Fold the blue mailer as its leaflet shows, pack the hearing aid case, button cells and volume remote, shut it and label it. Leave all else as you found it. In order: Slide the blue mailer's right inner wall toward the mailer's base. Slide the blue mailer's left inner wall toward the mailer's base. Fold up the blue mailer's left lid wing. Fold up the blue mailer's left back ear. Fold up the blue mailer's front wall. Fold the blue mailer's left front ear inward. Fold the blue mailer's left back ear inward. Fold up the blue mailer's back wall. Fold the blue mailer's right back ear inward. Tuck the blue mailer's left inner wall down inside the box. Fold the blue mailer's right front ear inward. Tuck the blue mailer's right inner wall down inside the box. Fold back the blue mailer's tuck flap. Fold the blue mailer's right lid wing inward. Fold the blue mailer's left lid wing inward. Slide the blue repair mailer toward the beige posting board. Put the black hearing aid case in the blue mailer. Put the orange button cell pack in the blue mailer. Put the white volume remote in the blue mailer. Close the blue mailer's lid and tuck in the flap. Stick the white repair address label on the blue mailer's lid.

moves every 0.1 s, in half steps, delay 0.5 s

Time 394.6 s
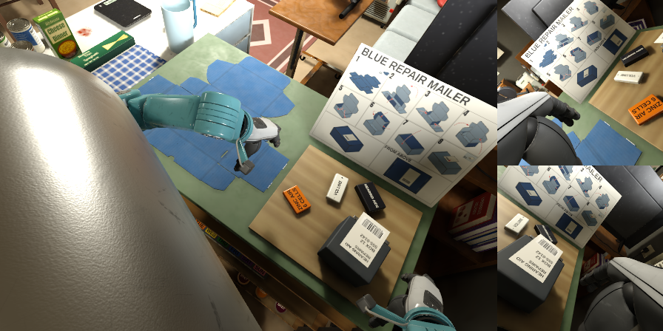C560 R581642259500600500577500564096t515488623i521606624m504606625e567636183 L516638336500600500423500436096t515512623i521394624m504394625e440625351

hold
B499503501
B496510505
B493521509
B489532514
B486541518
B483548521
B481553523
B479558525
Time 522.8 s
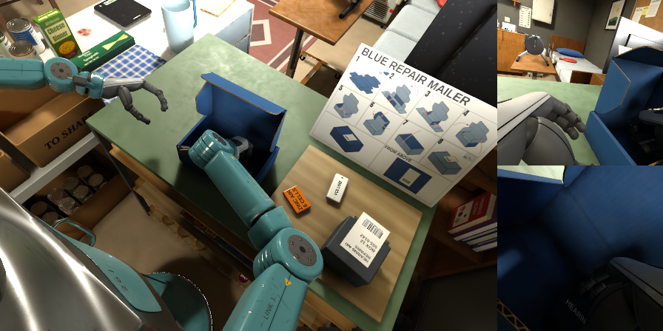C560 R506675350515598491552500586058t515508625i521581626m504582626e525621271 L448650373567557452442500419047t515484624i521422625m504422625e342601342

R494406482e526464505
R491404462
R506428436
R524460411
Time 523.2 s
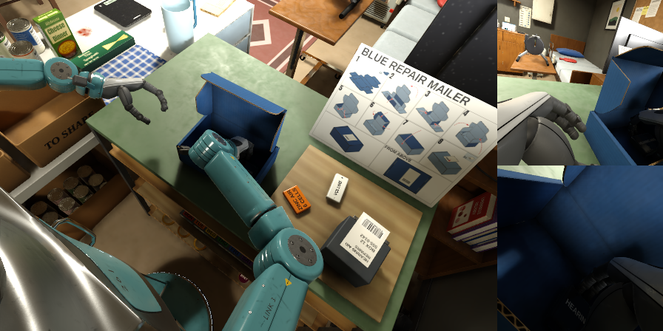C560 R506675350515598491552500586063t515507625i521585626m504586625e526621271 L448650373567557452442500419047t515484624i521422625m504422625e342601342

R525482395500504502500
R517490394502508506500
R520492407506516510500e542512435
R536496425510524514500
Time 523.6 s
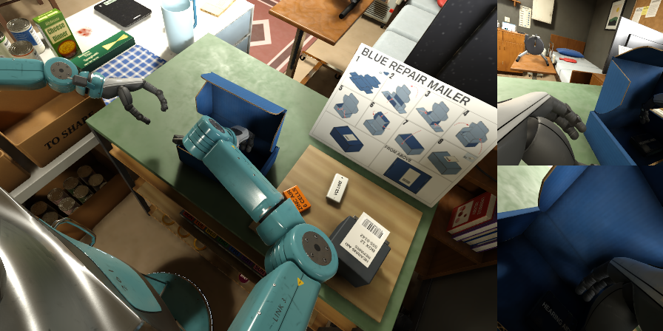C560 R504658346515599492552499586063t515508625i521585626m504586625e531615271 L448650373567557452442500419047t515484624i521422625m504422625e342601342

R575498448515534520500
R609500467519542524500
R620502491519540522500
R612502515516532518500e526486439
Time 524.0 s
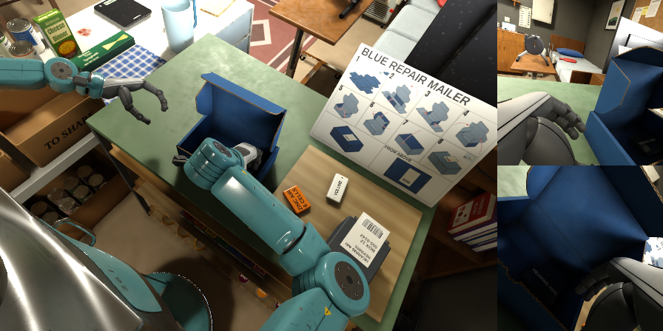C560 R508651326513599493554499584063t515508625i521585626m504586625e542617259 L448650373567557452442500419047t515484624i521422625m504422625e342601342

R601500541512524512500e515482478
R589500556510516508500e506486506
R555500541506508504500
hold
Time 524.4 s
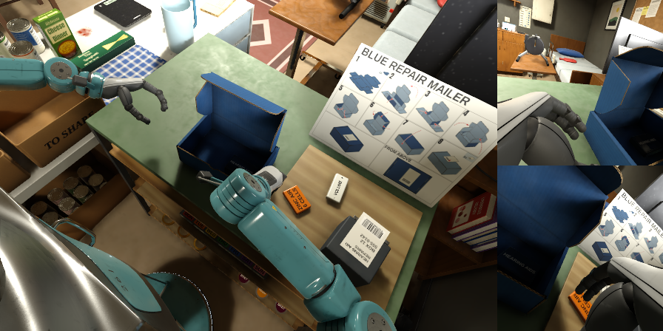C560 R522650315499600503572498570063t515508625i521585626m504586625e551619241 L448650373567557452442500419047t515484624i521422625m504422625e342601342

R500498502
R498500500
hold
R498524500500504500500
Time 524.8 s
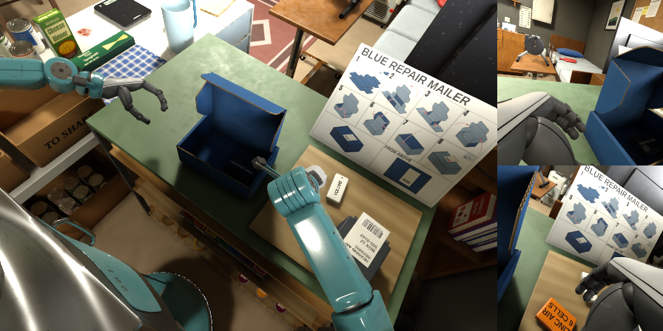C560 R541651320491599513583500556063t515508625i521585626m504586625e554616234 L448650373567557452442500419047t515484624i521422625m504422625e342601342

R498566498500510500500
R498592496500510500500
R498590496500508500500
R498572498
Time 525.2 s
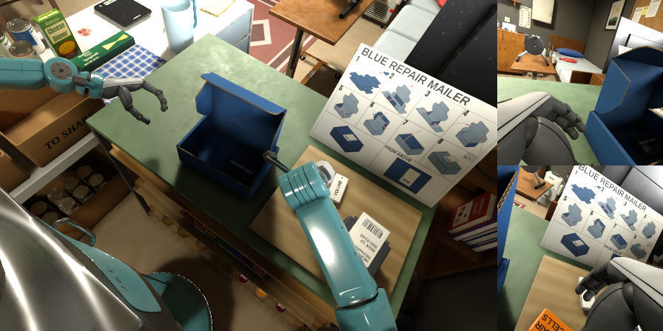C560 R546650324490598515584500554063t515508625i521585626m504586625e554616235 L448650373567557452442500419047t515484624i521422625m504422625e342601342

R498556500
R500536500t500505500i500495500m500494500e494508500
Rt500510500i500489500m500499500
Rt500511500i500488500m500501501
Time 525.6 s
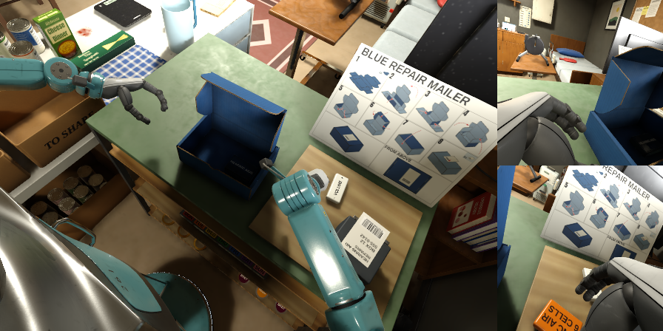C560 R546662323491598515587500550063t515508625i521585626m504586625e552621234 L448650373567557452442500419047t515484624i521422625m504422625e342601342

Rt500509500i500495500
Rt500500499m500499500
Rt501506499i499494499m500496500
Rt502512498i499490498m500494499
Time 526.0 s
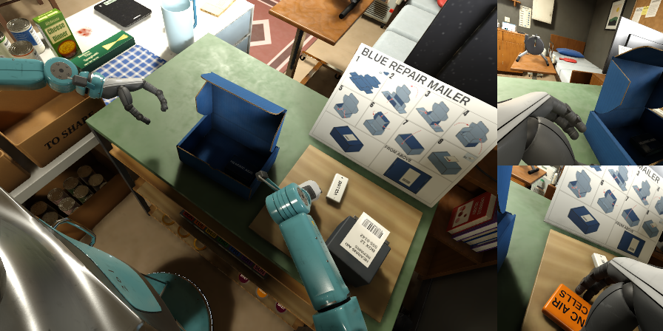C560 R546674323491598515588500548060t515509625i521584626m504584625e549625233 L448650373567557452442500419047t515484624i521422625m504422625e342600342

Rt502514498i499489498
R498484498t502516498i500488498m500494500
R500450498i500487498
R502408502m500497500
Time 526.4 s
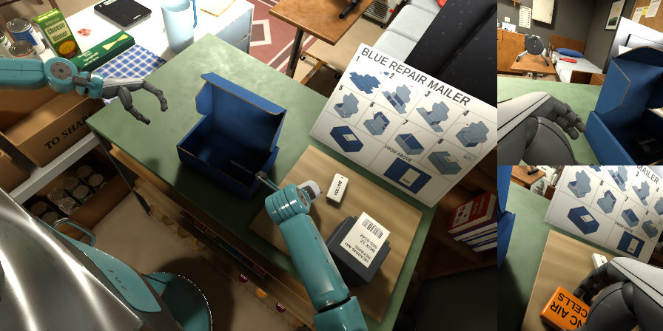C560 R546674323492598516588500548050t515516625i521577626m504584625e549625233 L448650373567557452442500419047t515484624i521422625m504422625e342601342

R500380502e522454517
R498396500e520458517
R500444498
hold
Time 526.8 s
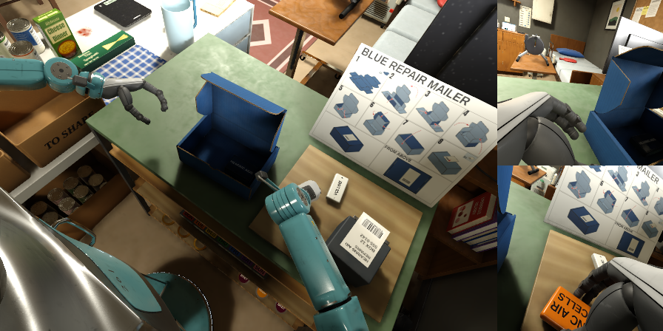C560 R545673323492598515587500548046t515517624i521576625m504579624e549625233 L448650373567557452442500419047t515484624i521422625m504422625e342601342

hold
hold
R448502509500482500500
R398504519500462500500
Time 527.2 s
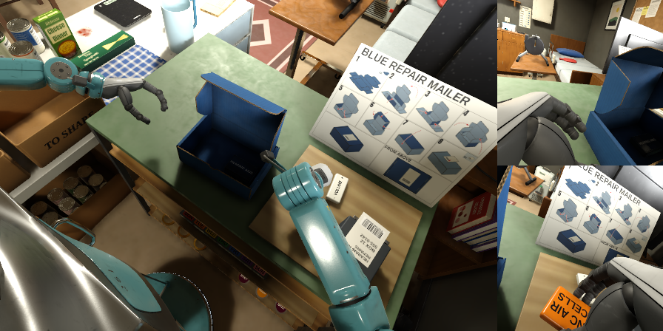C560 R545651323491598516587500549045t515517624i521576626m504578625e553617235 L448650373567557452442500419047t515484624i521422625m504422625e342600342

R373506523500450500500
R375506525500450500500e479510541
R387506537500456500500e473506553
R407506554500464500500e466502563
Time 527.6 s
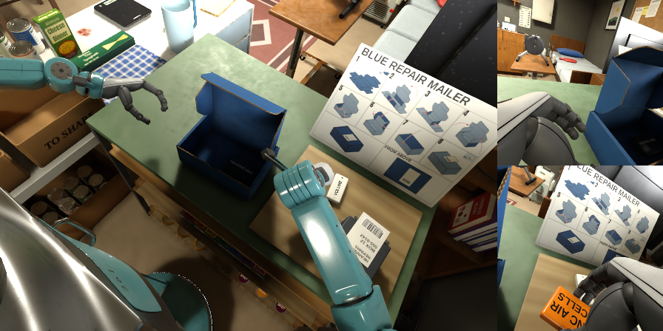C560 R546650323491598515587500548045t515517624i521576626m504578625e554617236 L448650373567557452442500419047t515484624i521422625m504422625e342601342

R436514578500474500500e460502567
R464526591500484500500e458500563
R490556572e463512539
R507580544502498502500e474524511
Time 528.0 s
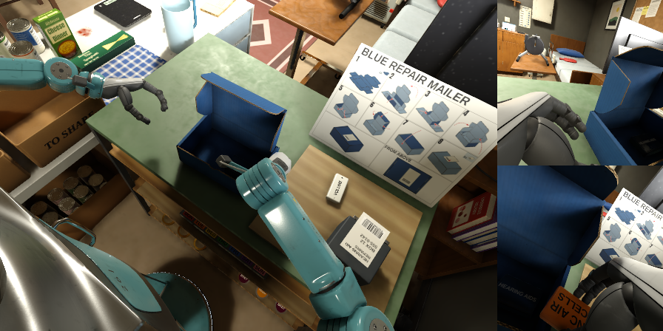C560 R522652327487598512568500573045t515517624i521576626m504578625e550619242 L448650373567557452442500419047t515484624i521422625m504422625e342601342

R510580518
R506558506t501512498i499490498
R502532500t500504500i500497500m500499500
Rt500499500i500501500m500501500
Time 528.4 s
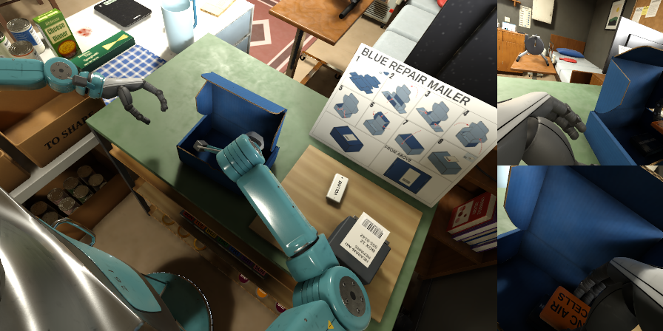C560 R507656344486599508552500586045t515517624i521576626m504578625e542620256 L448650373567557452442500419047t515484624i521422625m504422625e342600342

Rt500499500i500501500m500502500
Rt500498500i500502500m500502500
Rt500498500i500502500m500503500
Rt500495500i500505500m500504500
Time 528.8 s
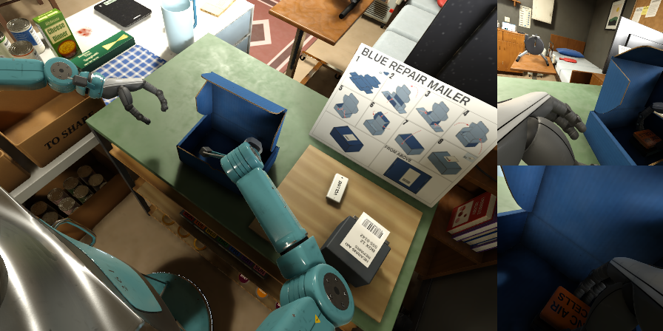C560 R508670348485598509551500586045t515516624i521576625m504578625e537624257 L448650373567557452442500419047t515484624i521422625m504422625e342601342

Rt500496500m500502500
hold
hold
R500494500t501500500
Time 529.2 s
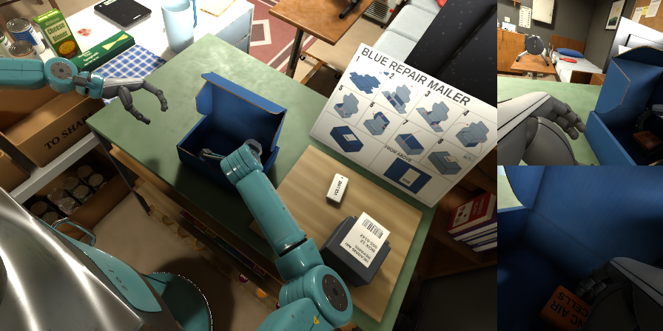C560 R509671348485598509551500586050t515514625i521579626m504580625e537625257 L448650373567557452442500419047t515484624i521422625m504422625e342601342

R498462496
R496426490
R495414466
R496424440e535474477
R510450410500506500500e545486449
